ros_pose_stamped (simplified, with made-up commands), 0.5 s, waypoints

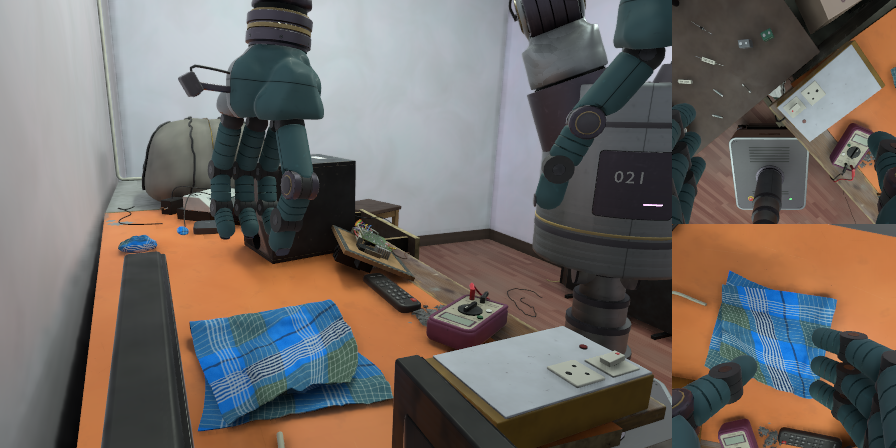R 728 -572 954, 9 -7 -99, -60 -80 0, 65, tips 0 -48 232, 37 45 235, 0 46 235, -37 46 235. L 717 -98 1028, 0 0 -100, 0 -100 0, 202, tips 0 120 232, 37 -117 234, 0 -117 234, -37 -117 234. Camera 1294 -272 1117, -92 -32 -25, -33 94 0
right_pose: {position: {x: 0.7277, y: -0.5716, z: 0.9539}, orientation: {x: 0.947, y: -0.316, z: 0.056, w: 0.018}}
right_gripper: {position: 0.0653}
right_thumb: {thumb_x: 0.0000, thumb_y: -0.0480, thumb_z: 0.2317}
right_index: {index_x: 0.0368, index_y: 0.0453, index_z: 0.2348}
right_middle: {middle_x: 0.0000, middle_y: 0.0456, middle_z: 0.2347}
right_ring: {ring_x: -0.0368, ring_y: 0.0456, ring_z: 0.2346}
left_pose: {position: {x: 0.7170, y: -0.0979, z: 1.0279}, orientation: {x: -1.000, y: 0.000, z: 0.001, w: 0.001}}
left_gripper: {position: 0.2017}
left_thumb: {thumb_x: 0.0000, thumb_y: 0.1196, thumb_z: 0.2318}
left_index: {index_x: 0.0368, index_y: -0.1169, index_z: 0.2345}
left_middle: {middle_x: 0.0000, middle_y: -0.1169, middle_z: 0.2345}
left_ring: {ring_x: -0.0368, ring_y: -0.1169, ring_z: 0.2345}

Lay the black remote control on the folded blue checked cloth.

right_pose: {position: {x: 0.6211, y: -0.5100, z: 0.9480}, orientation: {x: 0.998, y: -0.043, z: 0.033, w: 0.015}}
right_gripper: {position: 0.0658}
right_thumb: {thumb_x: 0.0000, thumb_y: -0.0481, thumb_z: 0.2315}
right_index: {index_x: 0.0369, index_y: 0.0457, index_z: 0.2349}
right_middle: {middle_x: 0.0000, middle_y: 0.0457, middle_z: 0.2348}
right_ring: {ring_x: -0.0369, ring_y: 0.0457, ring_z: 0.2345}
left_pose: {position: {x: 0.7171, y: -0.0976, z: 1.0279}, orientation: {x: -1.000, y: 0.000, z: 0.000, w: 0.000}}
